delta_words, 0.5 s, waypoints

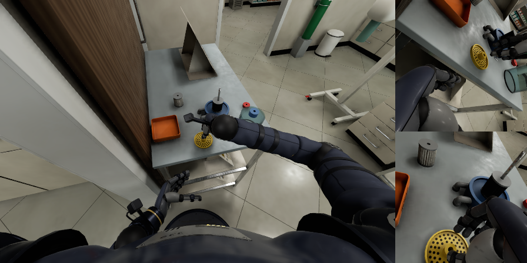R 28 509 354, -25 97 4, 15 0 99, 28, tips 15 23 124, 21 66 126, 4 67 125, -13 61 122, -28 63 109. L -21 518 137, 93 17 33, 37 -43 -82, 96, tips 15 12 123, 21 -106 124, 4 -106 125, -13 -107 122, -28 -104 102. Camera 573, 0 82 57, 100 0 0

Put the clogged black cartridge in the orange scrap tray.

R right 22 up 101 away 51 tipaway 1 cw 6 tipleft 4 open 68t500464499i500537499m500540500r500545500l500541493 L right 0
